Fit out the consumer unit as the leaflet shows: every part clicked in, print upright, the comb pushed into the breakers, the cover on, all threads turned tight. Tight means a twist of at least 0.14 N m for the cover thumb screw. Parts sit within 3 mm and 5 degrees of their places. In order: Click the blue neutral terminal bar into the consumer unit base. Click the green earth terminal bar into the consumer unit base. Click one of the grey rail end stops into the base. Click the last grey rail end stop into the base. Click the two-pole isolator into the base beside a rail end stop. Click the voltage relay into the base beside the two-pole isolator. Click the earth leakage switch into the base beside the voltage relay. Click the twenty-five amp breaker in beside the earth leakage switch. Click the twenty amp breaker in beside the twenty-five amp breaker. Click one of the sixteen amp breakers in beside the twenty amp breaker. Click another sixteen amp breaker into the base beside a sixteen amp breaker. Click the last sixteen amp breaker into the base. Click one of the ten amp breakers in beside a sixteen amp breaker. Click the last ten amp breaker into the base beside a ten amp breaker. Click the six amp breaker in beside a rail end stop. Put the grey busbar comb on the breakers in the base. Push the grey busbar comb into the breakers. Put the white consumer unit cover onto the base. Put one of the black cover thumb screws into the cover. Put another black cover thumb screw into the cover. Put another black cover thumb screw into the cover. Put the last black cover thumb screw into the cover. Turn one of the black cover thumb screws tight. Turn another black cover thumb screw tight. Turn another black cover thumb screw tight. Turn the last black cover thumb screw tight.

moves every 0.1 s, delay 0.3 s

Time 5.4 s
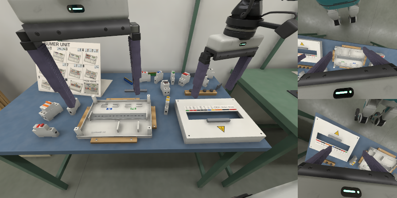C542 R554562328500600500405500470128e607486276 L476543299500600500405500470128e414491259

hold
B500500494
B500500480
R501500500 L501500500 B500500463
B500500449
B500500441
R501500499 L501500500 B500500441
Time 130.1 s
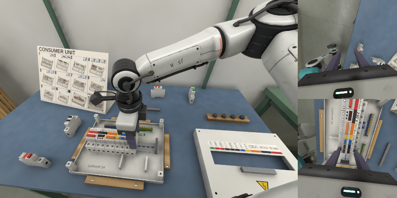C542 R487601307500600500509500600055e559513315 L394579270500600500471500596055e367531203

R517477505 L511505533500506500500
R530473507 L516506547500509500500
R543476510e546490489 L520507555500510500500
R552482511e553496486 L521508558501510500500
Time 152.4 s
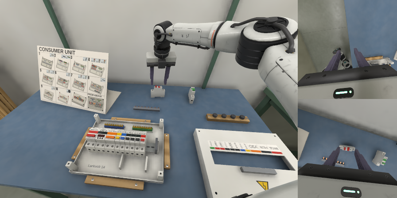C542 R513592386499598517600500506061e562520317 L394579270500600500508500600055e367530203

R500516500
R501511500500500501460
R500505501500500501460
R500501500500500500460
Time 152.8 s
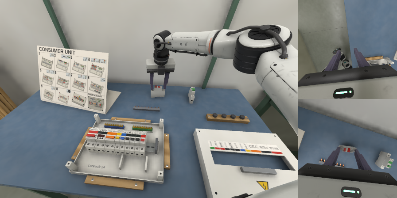C542 R513601386499599517600500506061e562523318 L394579270500600500508500600055e367530203

hold
R500500500500500500460
R500500500500500500490
R500499500500500500490
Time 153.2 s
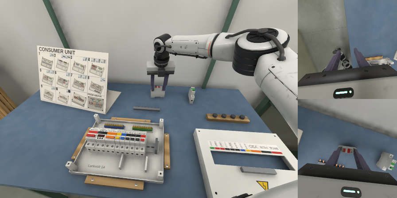C542 R513603386499598517600500506045e562525318 L394579270500600500508500600055e367530203

R500495500500500500490
R499488500500499500500
R499478498
R499468494500497500500
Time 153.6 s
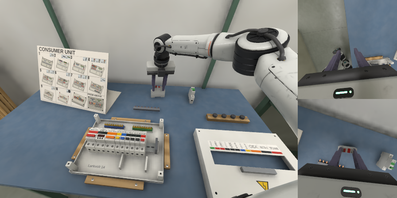C542 R513603386499599517600500506044e562525318 L394579270500600500508500600055e367530203

R499460486500493500500
R498457477500488501500
R497463466499482501500
R496474457499478501500
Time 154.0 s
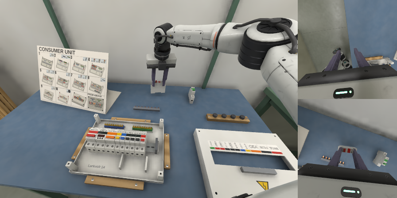C542 R513592384498598517599500510044e564520317 L394579270500600500508500600055e367530202

R495485452499475501500e530488489
R495493449498474501500e527492489
R494498448498474501500
R494500449498473501500
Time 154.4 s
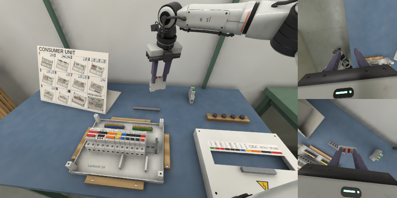C542 R511577368492598517592501538044e575511313 L394579270500600500508500600055e367530203

R494500449498473501500
R494501448497473501500
R494503448497473500500
R494506449498474500500e507500497
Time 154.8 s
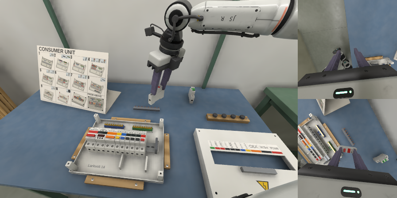C542 R509576348486598511573503568044e587509308 L394579270500600500508500600055e367530203

R493512451498475501500
R492519455498477501500
R492527465498482500500
R492531475498488500500
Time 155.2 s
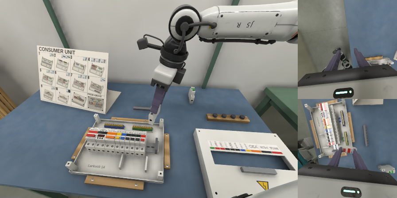C542 R506578323482598502536505593044e592510306 L394579270500600500508500600055e367530203

R493530484499493500500
R495525492500496501500
R497517496
R498511498
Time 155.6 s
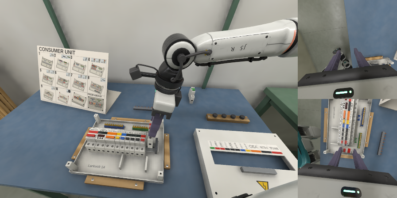C542 R503590309483598495512507599044e590514309 L394579270500600500508500600055e367530203

R499505500
hold
hold
hold
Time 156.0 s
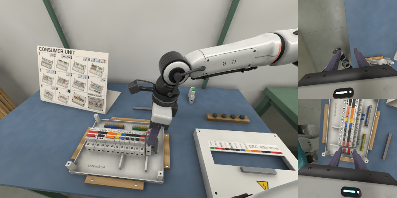C542 R502597307482598495509507599044e588518311 L394579270500600500508500600055e367530203

R498503499
R497506498
R497505498
R498503497e495495500
R499502496504500499500e494492500
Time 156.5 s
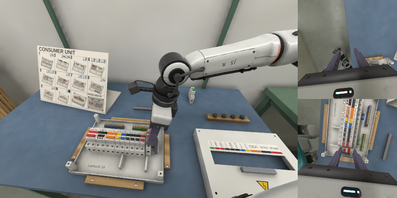C542 R501598307482598495510507599044e588518311 L394579270500600500508500600055e367530203

R499502497507500499500
R500505498
R500508500501500500500
R500510500
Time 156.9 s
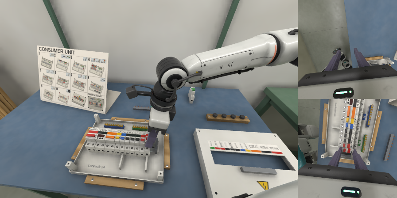C542 R500600306482598497510504599044e585517311 L394579270500600500508500600055e367530202

R500513500
hold
R500512500
R500508500
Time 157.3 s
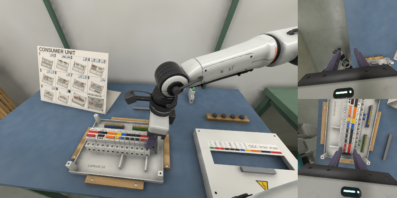C542 R500601306483598502510500600044e584516312 L394579270500600500508500600055e367530203

R500504500
R500500500
R500498500
R500497500
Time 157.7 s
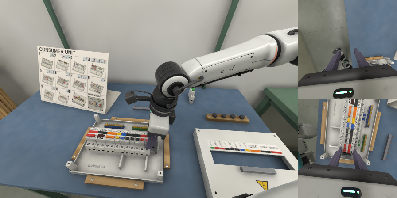C542 R500600306482598502510500600044e585516312 L394579270500600500508500600055e367531203

hold
hold
R500498500
R500500500500500499511
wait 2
